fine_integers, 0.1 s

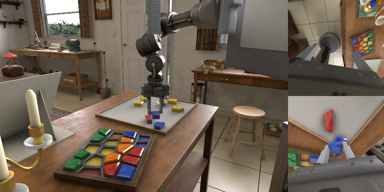R 311 -379 87, 0 0 -100, -100 -6 0, 42. L 401 148 418, 0 0 -100, 49 -87 0, 110. Base. Camera 506 419 406, -17 -94 -29, -98 18 0
31066,-37929,8700,-22875,21524,5,4194,40105,14827,41822,30378,7955,34,11000,0,0,0

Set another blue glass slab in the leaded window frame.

33542,-35266,8532,-26277,17145,-71,3210,40086,14840,41828,30372,7954,31,11000,1,-2,4
